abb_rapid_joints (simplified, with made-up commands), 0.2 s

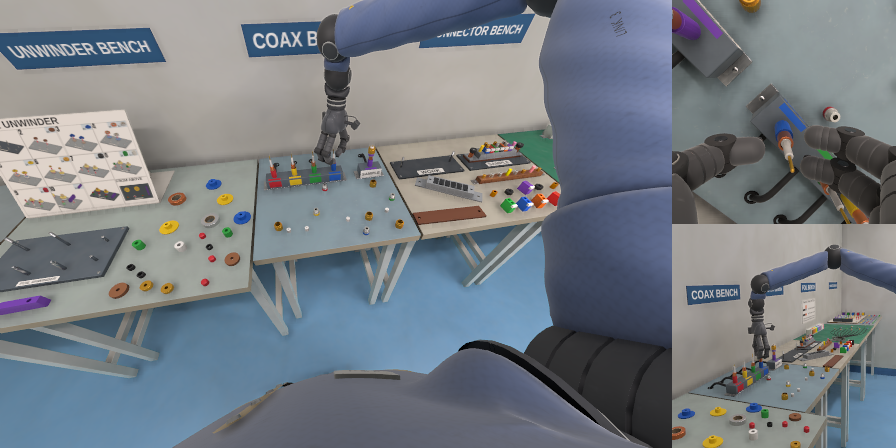R joints 116 25 -123 90 -67 28 17, 839 -139 88, -7 7 -100, -71 70 10, 33, tips 0 -29 158, 15 27 160, -15 26 160. Torso joints 557. Base. Camera 134 -19 568, 63 -11 -77, -18 -98 0
MoveAbsJ [115.6,25.3,-122.7,89.9,-67.1,27.9,17.4], v10, fine, tool0;
g_MoveTo 32.7;
Set_thumb [0.0,-28.6,158.4];
Set_index [15.2,27.1,159.9];
Set_middle [-15.2,26.2,160.0];
Set_torso [556.5];
Set_base [0.0,0.0,0.0];

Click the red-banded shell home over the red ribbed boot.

MoveAbsJ [118.2,25.5,-121.2,90.3,-69.7,29.8,23.7], v300, fine, tool0;
g_MoveTo 32.9;
Set_thumb [0.0,-29.1,158.6];
Set_index [15.2,27.2,159.7];
Set_middle [-15.2,27.1,160.3];
Set_torso [555.1];
Set_base [-0.1,0.0,0.0];
